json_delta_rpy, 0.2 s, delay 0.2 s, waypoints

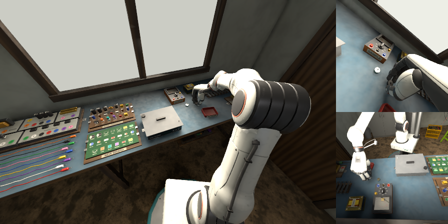R 699 -12 36, 0 0 -100, 90 43 0, 16, tips 22 47 176, 34 83 178, 9 85 178, -14 61 80, -31 59 72. Base. Head 4 45. Camera 23 162 606, 70 5 -71, 8 -100 0

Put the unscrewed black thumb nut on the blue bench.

{"arm": {"position": {"x": 0.1, "y": 0.0, "z": -10.0}, "rotation": {"roll": -0.1, "pitch": -0.5, "yaw": -0.7}, "grip": 0.01, "thumb": {"thumb_x": 0.8, "thumb_y": 11.9, "thumb_z": -3.8}, "index": {"index_x": -1.0, "index_y": -5.0, "index_z": -1.8}, "middle": {"middle_x": -0.2, "middle_y": -5.2, "middle_z": -2.0}, "ring": {"ring_x": -0.2, "ring_y": 0.4, "ring_z": -0.3}, "little": {"little_x": 0.7, "little_y": -0.4, "little_z": 0.5}}, "base": {"forward": 0.6, "left": -0.2, "turn_left": 0.0}, "head": {"pan": 1.0, "tilt": -0.1}}
